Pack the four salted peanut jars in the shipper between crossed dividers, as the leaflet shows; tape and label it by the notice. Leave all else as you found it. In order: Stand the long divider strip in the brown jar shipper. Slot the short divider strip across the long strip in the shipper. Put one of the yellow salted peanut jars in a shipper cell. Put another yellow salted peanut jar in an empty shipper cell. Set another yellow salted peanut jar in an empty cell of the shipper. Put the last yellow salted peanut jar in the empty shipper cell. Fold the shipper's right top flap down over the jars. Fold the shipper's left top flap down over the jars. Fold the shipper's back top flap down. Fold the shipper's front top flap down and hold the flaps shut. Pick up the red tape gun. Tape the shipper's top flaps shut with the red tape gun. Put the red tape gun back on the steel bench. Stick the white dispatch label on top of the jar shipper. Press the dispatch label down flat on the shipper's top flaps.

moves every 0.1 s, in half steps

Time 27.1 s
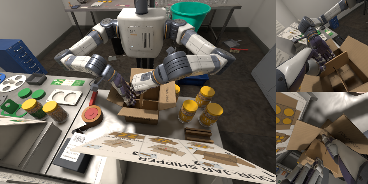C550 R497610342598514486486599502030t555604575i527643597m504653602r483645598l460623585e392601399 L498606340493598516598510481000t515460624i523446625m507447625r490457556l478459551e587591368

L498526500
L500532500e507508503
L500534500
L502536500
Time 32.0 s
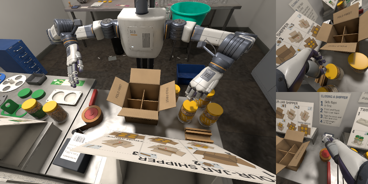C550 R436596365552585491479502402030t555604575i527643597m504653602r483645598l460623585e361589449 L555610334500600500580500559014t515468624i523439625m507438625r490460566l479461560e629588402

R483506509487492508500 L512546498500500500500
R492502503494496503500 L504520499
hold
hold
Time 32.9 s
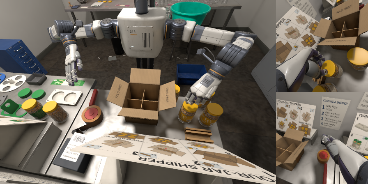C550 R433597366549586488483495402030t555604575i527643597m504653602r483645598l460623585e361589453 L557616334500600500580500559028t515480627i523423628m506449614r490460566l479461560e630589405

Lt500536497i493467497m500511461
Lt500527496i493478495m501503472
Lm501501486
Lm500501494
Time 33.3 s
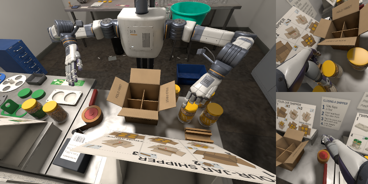C550 R433597366549586488483495402030t555604575i527643597m504653602r483645598l460623585e361589453 L557616334500600500580500559071t515512623i516395624m506457578r490460566l479461560e630589404

Lm500500495
Rt501500500
Rt509494503i498496505m500495505r500499501
Rt522470518i494486514m499463522r501480515l500494506
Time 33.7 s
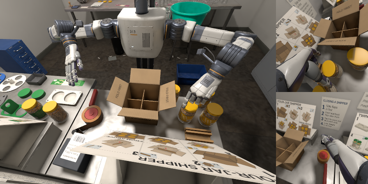C550 R433597366549586488483495402030t561600577i525641600m504649607r483643599l460623586e361589453 L557616334500600500580500559072t515512623i516395623m506457574r490460566l479461560e630589404

Rt515441536i491474521m500413513r503435521l505461519
Rt483418544i491474518m502405474r506405489l515426503
Rt446416531i495477513m503437449r506424455l517429469
Rt446443512r503466454l505460458
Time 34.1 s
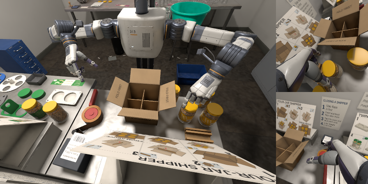C550 R433597366549586488483495402056t538506626i516609622m506545582r489541582l473540577e361589453 L557616334500600500580500559072t515512623i516395623m506457574r490460566l479461560e630589404

Rt469471499l506492473
Rt490488497r501499493l503500491
Rt494496498r500500495l502500497
Rt495498499
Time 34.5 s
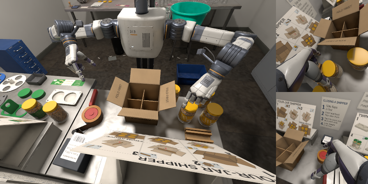C550 R433597366549586488483495402071t517488623i516606624m506544574r490540567l479539560e361589453 L557616334500600500580500559072t515512623i516395623m506457574r490460566l479461560e630589404

hold
hold
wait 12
L500520500t500495501i499509502
L500538502t500489502i499515502
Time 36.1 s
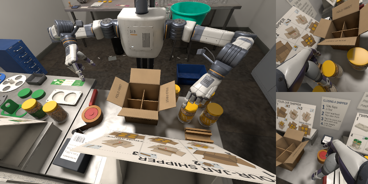C550 R433597366549586488483495402072t515487623i516606624m506544574r490540567l479539560e361589453 L556617333500600500580500559069t515511623i515397624m506457574r490460566l479461560e630589405

L502546502t500485501i500516501
L502540502t500487500i500512500
L500534502t500490500i500511500
L500526502t500489500i500506500
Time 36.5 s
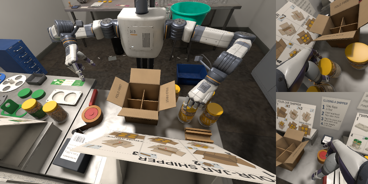C550 R433597366549586488483495402072t515487623i516606624m506544574r490540567l479539560e361589453 L557626334500600500580500559044t515494624i515415625m506457574r490460566l479461560e631591406

L502516502t500497500i500503500
Lt500492500i501509500m500500498r500500498l500500498
Lt500492500i501512500m500500497r500500497
Lt500489500i501514500m500500497l501500497
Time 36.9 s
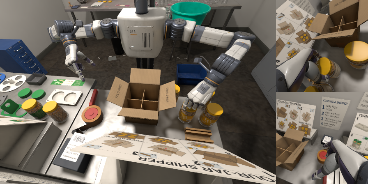C550 R433597366549586488483495402072t515487623i516606624m506544574r490540567l479539560e361589453 L557627334500600500580500559042t515493624i515415625m506457573r490460564l479461558e631591407

Lt500488499i501514499m500500497r500500497
Lt501486499i502515499m500500497r500500497l500500498
Lt501485499i502516498m500500497l500500498
R500500500 L500496500t501484499i502517498m500500497r499499498l500499498
L500474500t500483499i501518498m500500497r499499498l500499498
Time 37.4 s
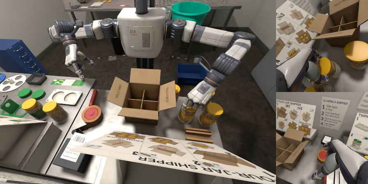C550 R433597366549586488483495402072t515487623i516606624m506544574r490540567l479539560e361589453 L557627334500600500580500559042t515493624i515416625m506456568r490460560l479460555e631591407

L500444498t501481499i501519498r500499498l500499498
L500410498t501480499i501520498m500499498r500499498l500499498
L498388500t501479499i501521498m500499498r500499498
L498378502t501478498i502523497l500499499
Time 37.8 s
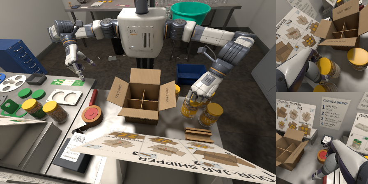C550 R433597366549586488483495402072t515487623i516606624m506544574r490540567l479539560e361589453 L557612334500600500580500559042t515493625i515416625m506456565r490458558l478459552e630588404

L500378500e480464471
L500380500i502522497m500499499r500499499l500500499e478460469
L496380501e474458466
L486382503e464452460
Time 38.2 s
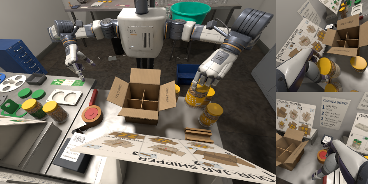C550 R433597366549586488483495402072t515487623i516606624m506544574r490540567l479539560e361589453 L557587334500600500580500560042t515493625i515416625m506455563r490458557l478458551e625581397

L468396502
L432432504
L399468506
L381490507
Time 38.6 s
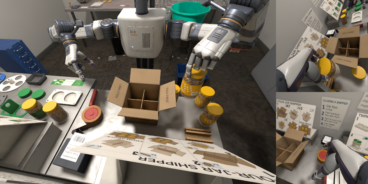C550 R433597366549586488483495402072t515487623i516606624m506544574r490540567l479539560e361589453 L544572335500600500580500559042t515493625i515416625m506455563r490457557l478459551e616573388

L379498508
L382500509e437478455
L382500509e434472459
L382498509
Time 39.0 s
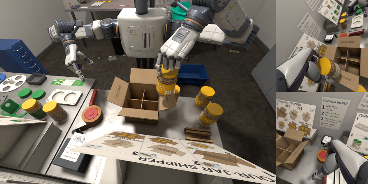C550 R433597366549586488483496402072t515487623i516606624m506544574r490540567l479539560e361589453 L523572336501600500580499559042t515493625i515416625m506455563r490457557l478459551e603568378

L382498509
L381500507
L387508506
L408532507e439496479
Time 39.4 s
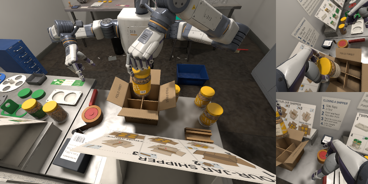C550 R433597366549586488483496402072t515487623i516606624m506544574r490540567l479539560e361589453 L499572337501600501580499559042t515493625i515416625m506455563r490457557l478459551e585564371

L434558506
L468572502
L492568501
L502542500
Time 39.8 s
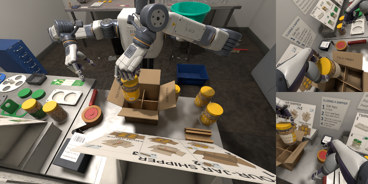C550 R433597366549586488483496402072t515487623i516606624m506544574r490540567l479539560e361589453 L487586338501600500580499559042t515493625i515416625m506455563r490457557l478459551e582568368

L502516500
hold
hold
hold
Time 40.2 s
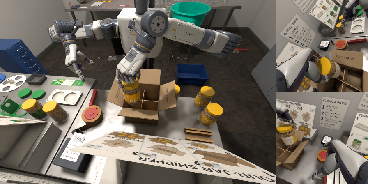C550 R433597366549586488483495402072t515487623i516606624m506544574r490540567l479539560e361589453 L487588338500600500580500559042t515493625i515416625m506455563r490457557l478459551e582570368

hold
hold
L500498502
hold
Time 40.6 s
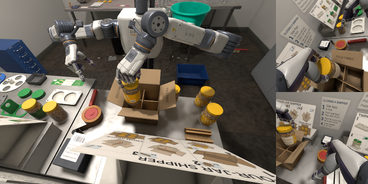C550 R433597366549586488483496402072t515487623i516606624m506544574r490540567l479539560e361589453 L487588338500600500580500559042t515493625i515416625m506455563r490457557l478459551e582570368

hold
hold
hold
hold
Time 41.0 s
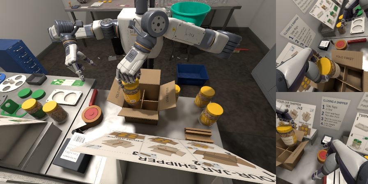C550 R433597366549586488483496402072t515487623i516606624m506544574r490540567l479539560e361589453 L487588338500600500580500559042t515493625i515416625m506455563r490457557l478459551e582570368

hold
hold
L500506500
L500514500
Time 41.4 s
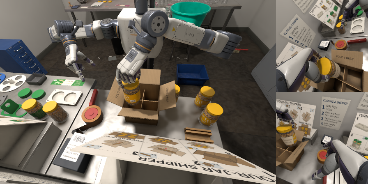C550 R433597366549586488483496402072t515487623i516606624m506544574r490540567l479539560e361589453 L487588338500600500580500559042t515493625i515416625m506455563r490457557l478459551e582570368

L500524500
L498530498
L493534497
L491536494
